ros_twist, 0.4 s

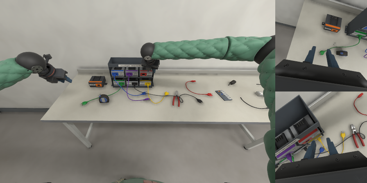R 778 -98 216, 48 -21 -85, -40 -92 0, 36. L 640 450 225, 52 0 -85, 0 -100 0, 36. Base. Head 0 43. Camera 144 3 604, 73 0 -69, 0 -100 0

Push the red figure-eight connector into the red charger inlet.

right_twist: {linear: {x: 0.073, y: -0.279, z: -0.023}, angular: {x: 0.00, y: -0.01, z: -0.63}}
right_gripper: {position: 0.033}
left_twist: {linear: {x: 0.000, y: 0.000, z: 0.000}, angular: {x: 0.00, y: 0.00, z: 0.00}}
left_gripper: {position: 0.036}
cmd_vel: {linear: {x: 0.000, y: 0.000}, angular: {z: 0.000}}
head: {pan: 0.00, tilt: 0.00}
